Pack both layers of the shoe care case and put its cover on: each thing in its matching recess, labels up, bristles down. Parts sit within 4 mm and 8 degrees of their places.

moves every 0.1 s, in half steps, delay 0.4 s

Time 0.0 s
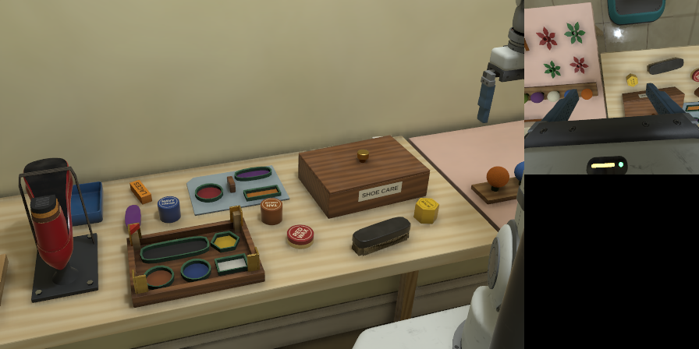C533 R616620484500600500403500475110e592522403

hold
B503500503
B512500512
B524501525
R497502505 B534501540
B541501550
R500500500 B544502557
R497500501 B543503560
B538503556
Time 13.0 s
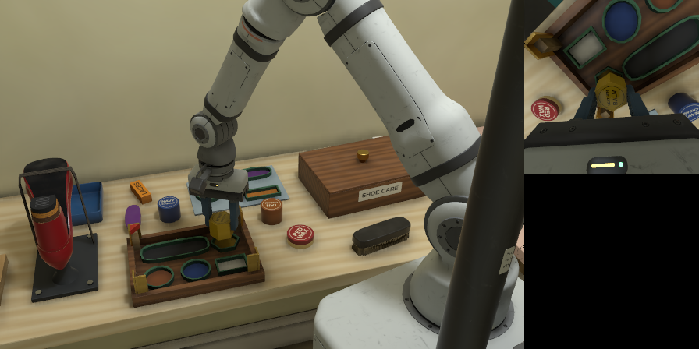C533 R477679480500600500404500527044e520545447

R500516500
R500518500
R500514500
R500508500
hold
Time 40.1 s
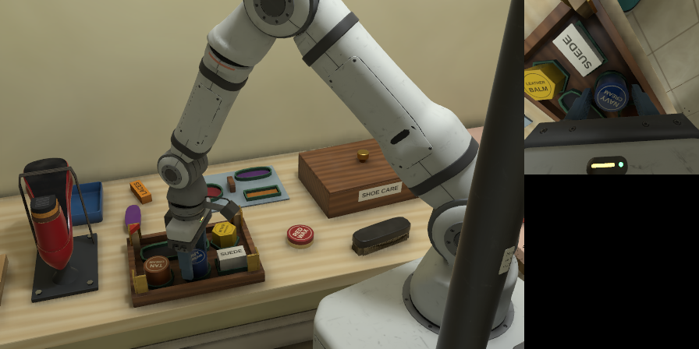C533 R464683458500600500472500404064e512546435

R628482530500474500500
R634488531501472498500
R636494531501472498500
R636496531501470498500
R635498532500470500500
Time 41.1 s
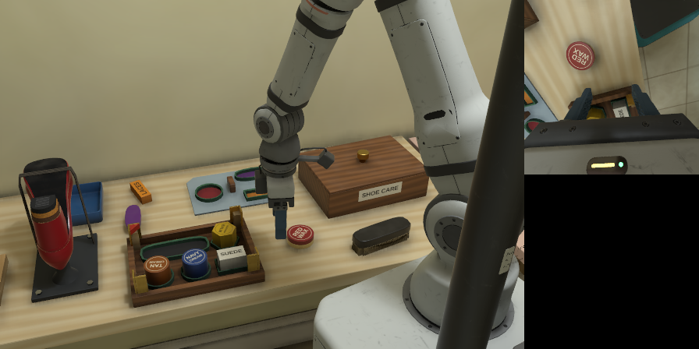C533 R510670468499600500506500400064e542529437

R628516530501474498500
R613524527501478498500
R574530519501484498500
R537532512
R510522506501496498500
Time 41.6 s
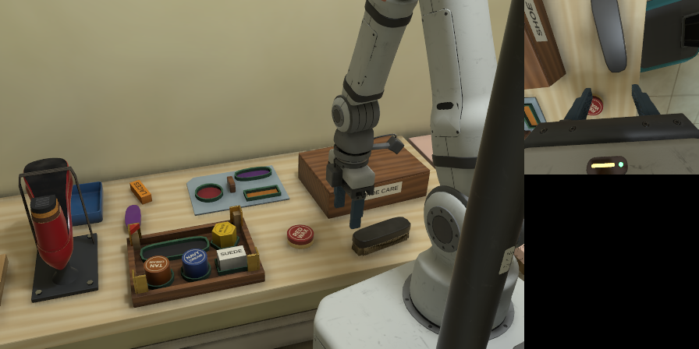C533 R548671477499600500534500406064e561527444

hold
hold
hold
R500516500
R499532497
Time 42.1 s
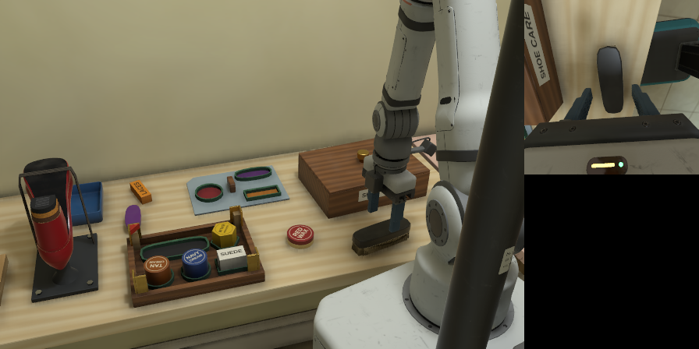C533 R561677480500600500543500410064e566530451

R498544499
R500542500500500500491
R500532500
R500520500
hold
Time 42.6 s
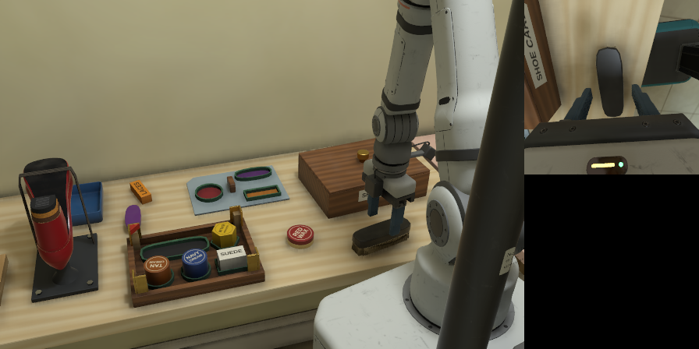C533 R561681480500600500543500410064e564534457

hold
hold
R500500500500500500485
hold
hold
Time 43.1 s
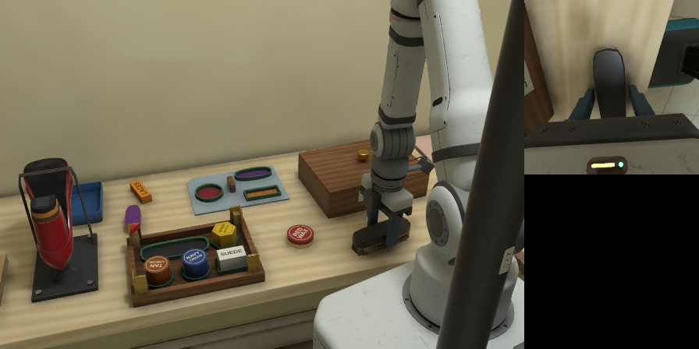C533 R561687480500600500543500410055e563537463

hold
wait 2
R500478500
R500452500
R499428497
R492418498
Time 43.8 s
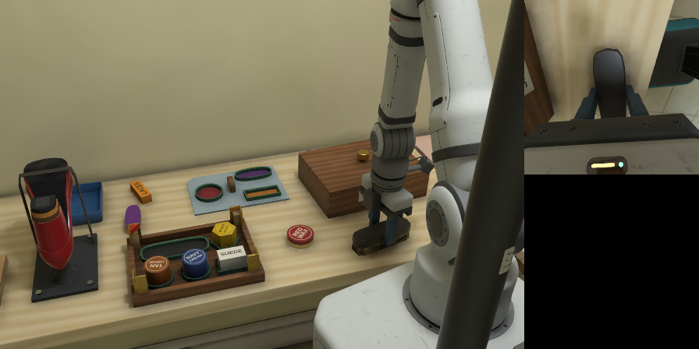C533 R561687480500600500543500410043e563537463

R460424498500502500500
R424438496500504500500
R393458495498506499500
R378470493500506500500
R370480494499506502500
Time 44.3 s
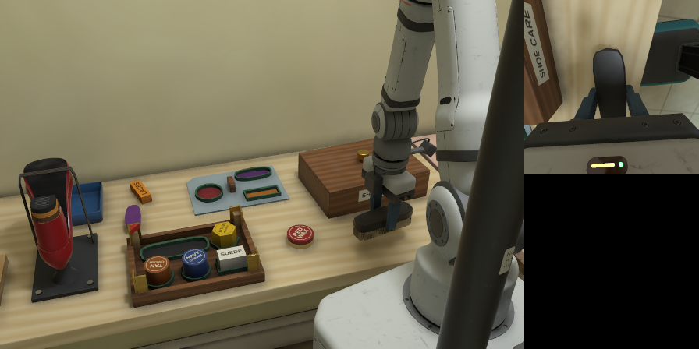C533 R560673480500600500543501410043e565527444

R369486493499508502500
R369492493499508502500
R367494492499506502500
R367496492499506502500
R366496494499506502500
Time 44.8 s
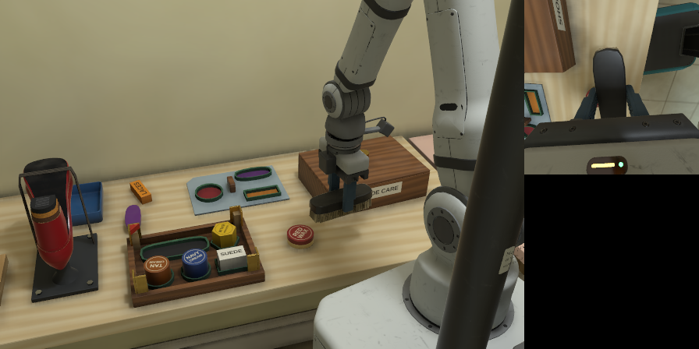C533 R531664478501600500538500408043e554526436

R366498494499506502500
R367500492499508502500
R369502493500508500500
R368504495502506501500
R368506495501506503500
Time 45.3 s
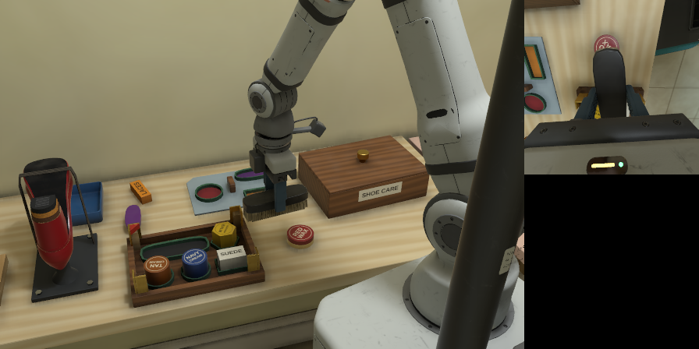C533 R498662477501600500533500405043e538531437

R375510494499506502500
R397516495499506502500
R427528496
R463554497
R487576499
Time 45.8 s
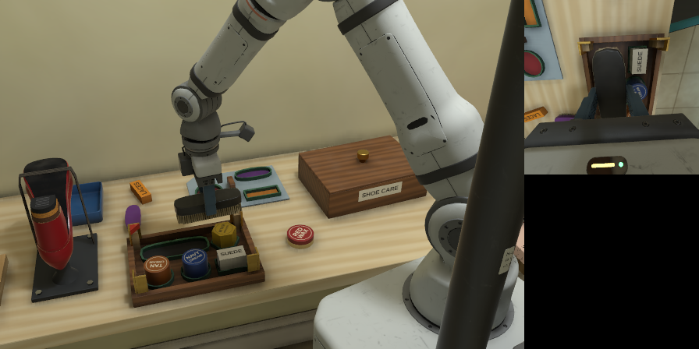C533 R465662475500600500527500404043e520541439

R497572501
R502550501
R503524499
hold
R500500500
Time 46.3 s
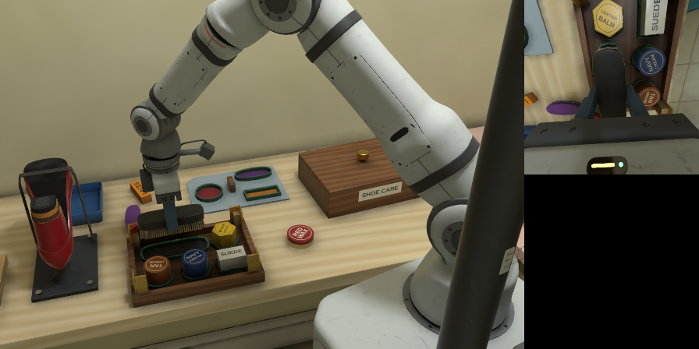C533 R452675475500600500525500403043e509552442

hold
R500500500
R500506500500502500500
R500512500
R500516500
R500516500
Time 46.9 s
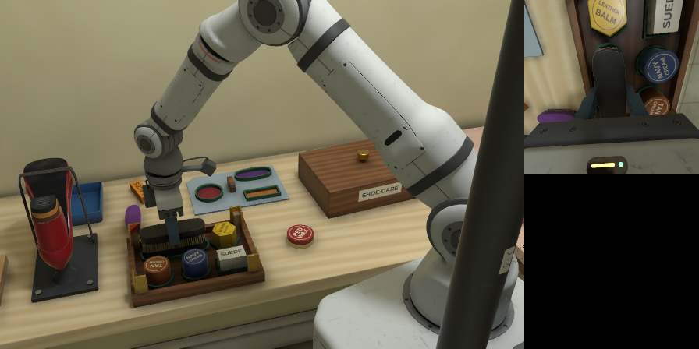C533 R452680475500600500525500403043e507553443

R500518500
R500518500
R500512500
hold
hold
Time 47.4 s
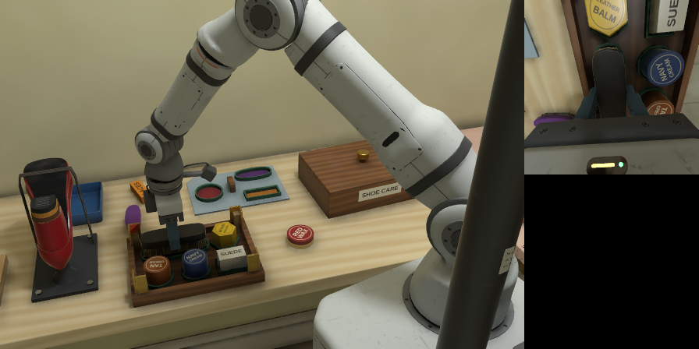C533 R452684475500600500524500403043e506556444

R501498498500500500514
hold
hold
R500500500
hold
hold
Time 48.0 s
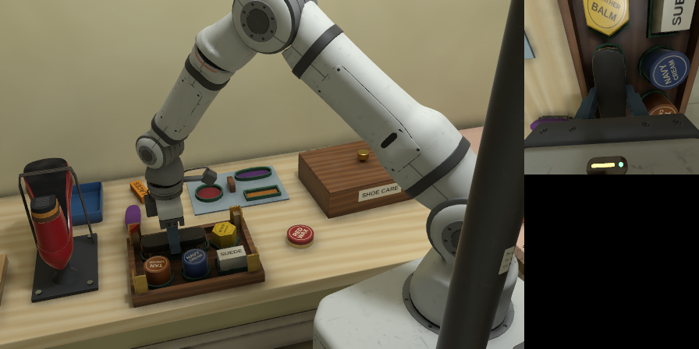C533 R452685475500600500524500403049e505557444

hold
R500478500
R502454501
R504440505
R507442516500500500503
R521458548
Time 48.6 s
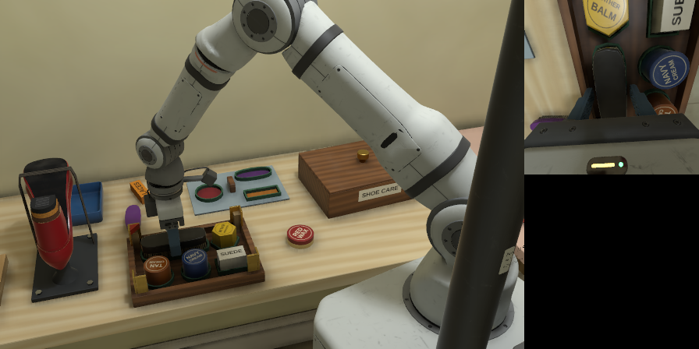C533 R452685475500600500524500403057e505557444

R537474585
R550490611
R555498618
R555502618
R555506618
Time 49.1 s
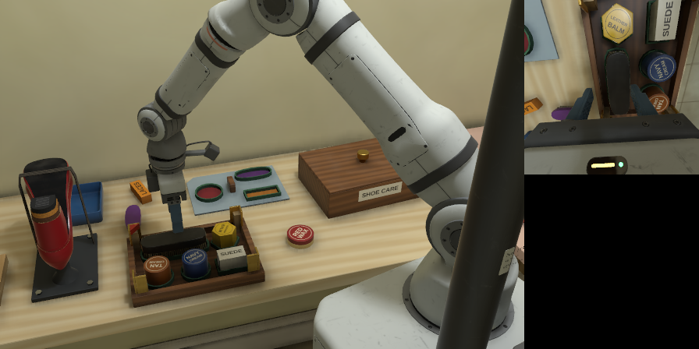C533 R456672484500600500524500403060e513550446

R554508620
R555512618
R551518609
R544524593
R528528561
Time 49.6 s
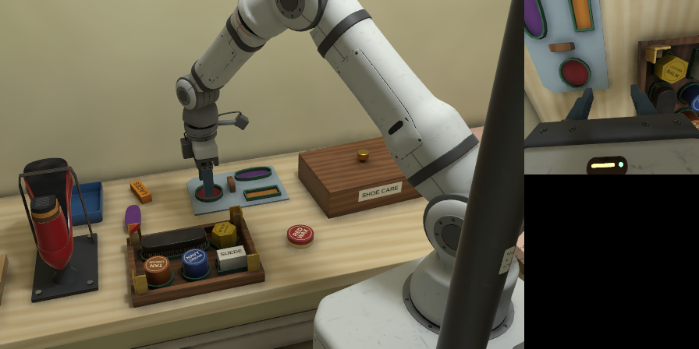C533 R470673514500600499524499403060e520556461

R514526528
R503516506
R500506500
hold
hold
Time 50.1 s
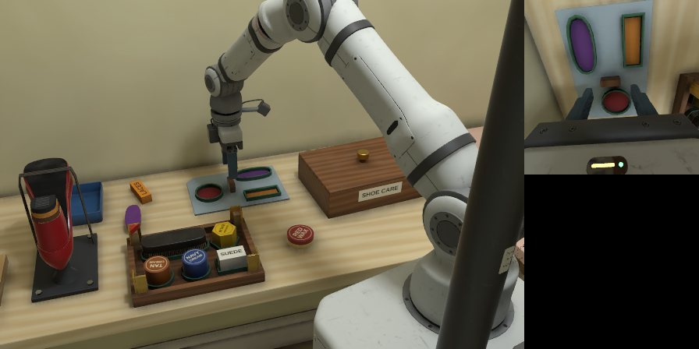C533 R479678533500600499524499403060e523564472

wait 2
R498516499
R497532498
R497544498
R498540499500500500490
R500530500
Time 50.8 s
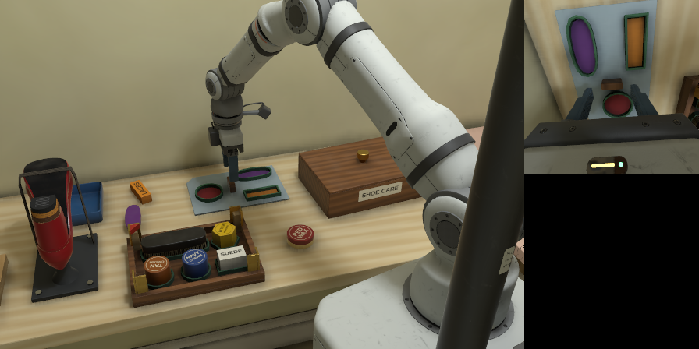C533 R479680533500600500524500403060e523566473

R500520500
hold
R500502500
R500500500500500500477
hold
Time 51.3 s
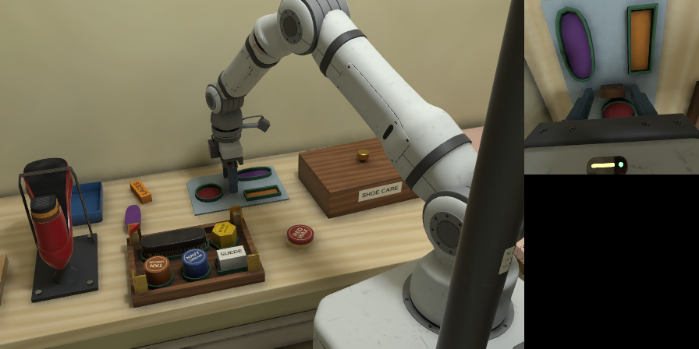C533 R479689533500600500524500403051e521571476

hold
hold
hold
hold
R501474498
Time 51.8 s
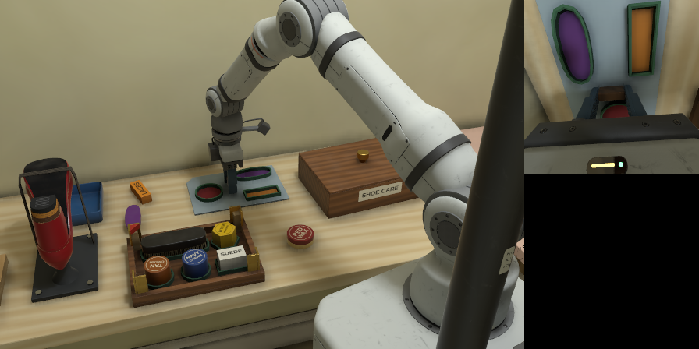C533 R479690533500600500524500403039e521571476

R501446498
R498416495
R495406484
R484416447
R475436406
R465458378
R463472369
